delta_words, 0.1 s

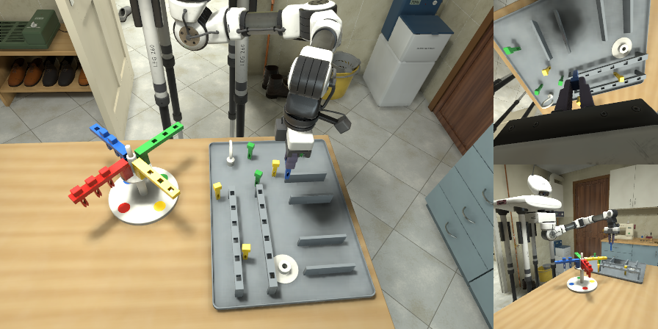R 129 551 463, 1 100 -1, 1 -1 -100, 14. Base. Camera 761, 4 78 63, 100 -5 0

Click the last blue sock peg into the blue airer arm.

R left 56 up 9 away 13 cw 5 close 14 B500500500
